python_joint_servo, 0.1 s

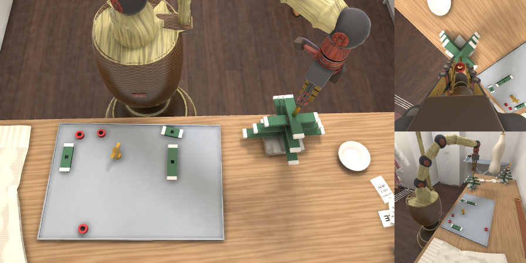R joints -50 26 10 64 0 79 0, 468 525 267, 0 -1 -100, 77 -64 0, 25. Torso joints 148. Base. Camera 954 174 1080, -43 5 -90, 3 100 4
arm.servo_j([-0.877, 0.452, 0.183, 1.124, -0.003, 1.383, 0.004])
arm.gripper.move(0.025)
torso.move(0.148)
base.move(0.000, 0.000, 0.000)

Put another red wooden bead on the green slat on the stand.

arm.servo_j([-0.877, 0.453, 0.189, 1.130, -0.003, 1.368, 0.004])
arm.gripper.move(0.000)
